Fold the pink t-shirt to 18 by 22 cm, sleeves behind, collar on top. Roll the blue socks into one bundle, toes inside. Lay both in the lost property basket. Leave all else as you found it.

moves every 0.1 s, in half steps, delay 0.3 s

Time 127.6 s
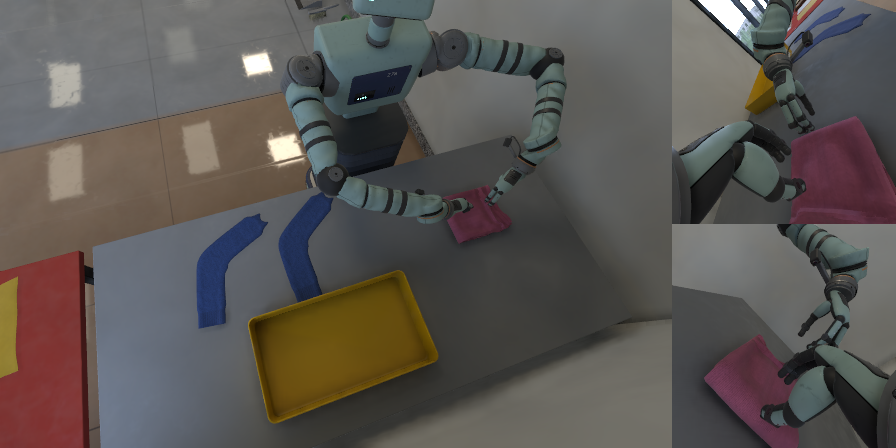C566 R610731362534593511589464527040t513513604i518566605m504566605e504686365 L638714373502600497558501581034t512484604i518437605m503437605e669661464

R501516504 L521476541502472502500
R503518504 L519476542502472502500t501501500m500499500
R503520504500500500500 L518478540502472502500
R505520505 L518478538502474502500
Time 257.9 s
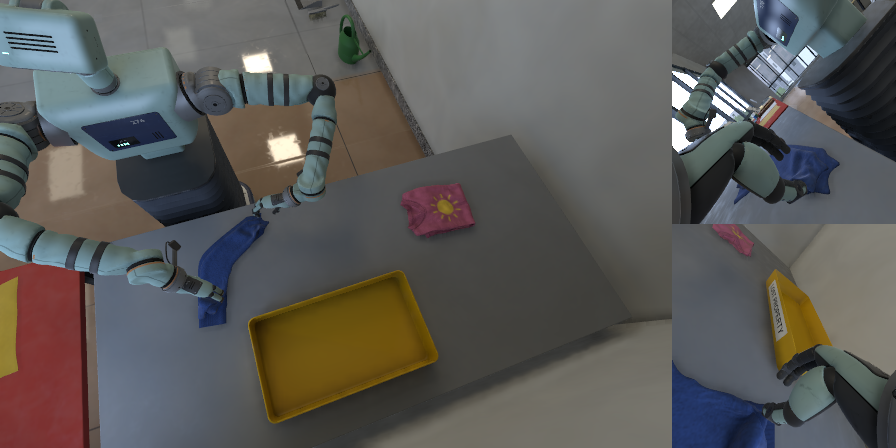C566 R422720293500600500593500464034t512516604i518562605m504563605e333645313 L454729359467594491591534525040t512486604i518434605m503434605e496674435

R421492498502488502500 L482514499500470500500t500502500i500498500m500498500
R424490495500488500500 L484514500500470500500t500505500i500495500m500496500
R427490497500488500500 L484514500500470500500t500502500i500498500m500498500
R429490499500488500500 L486514502500470500500t500505500i500495500m500495500
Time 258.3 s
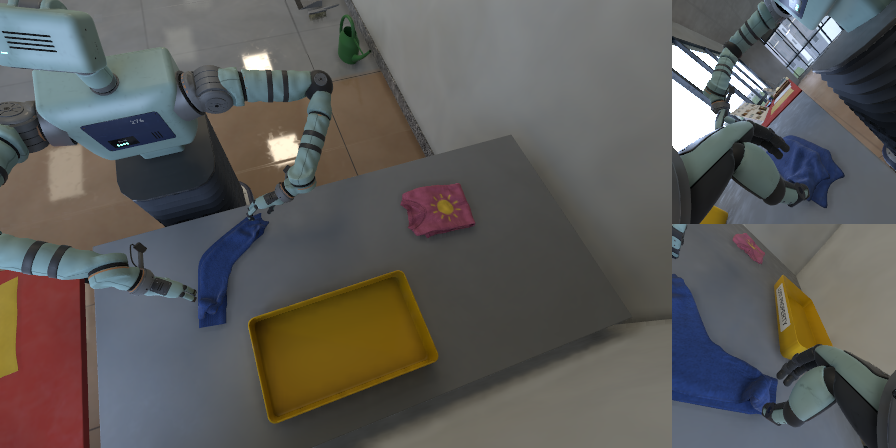C566 R402718292500600500596500474034t512516604i518562605m504563605e311643309 L449732358471594483581534548048t513491604i518430605m503430605e494676443

R435492498500488500500 L490514502500472500500i500497500
R443492499500490502500 L494516501500482500500
R451492497502490502500 L496518501
R461494498502488500500 L496518501
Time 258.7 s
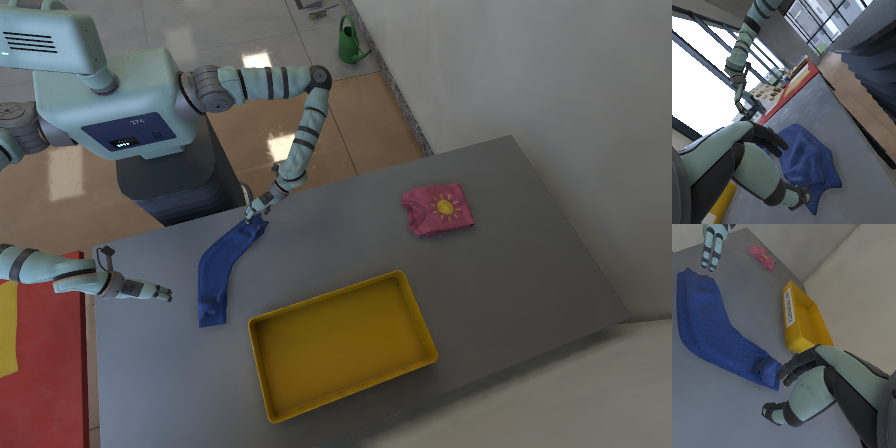C566 R388717291501600499598499481034t512516604i518562605m504563605e299645310 L446736358475594478570534563054t512494605i518427605m503427605e494675445

R467496499500488500500 L498518500
R476496500500488500500 L498516500
R484496502500490500500 L498512500t500497500i500502500m500503500
R492496501500494500500 L498504498498500500500t500496500m500501500
